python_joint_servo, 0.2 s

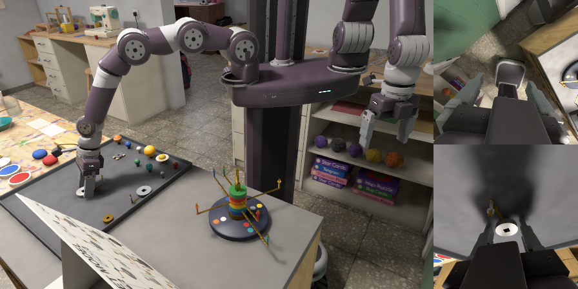R joints 80 72 9 66 23 15 141, 175 -734 22, 15 -29 -95, 89 46 0, 58. L joints -12 14 29 106 0 31 11, 396 119 218, 0 0 -100, 0 -100 0, 94. Torso joints 764. Base. Camera 990 -377 621, -85 9 -51, 14 99 -6
right.servo_j([1.404, 1.262, 0.159, 1.161, 0.401, 0.265, 2.458])
right.gripper.move(0.058)
left.servo_j([-0.201, 0.244, 0.503, 1.847, 0.001, 0.549, 0.200])
left.gripper.move(0.094)
torso.move(0.764)
base.move(0.000, 0.000, 0.000)

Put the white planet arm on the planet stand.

right.servo_j([1.402, 1.264, 0.155, 1.161, 0.387, 0.266, 2.471])
right.gripper.move(0.020)
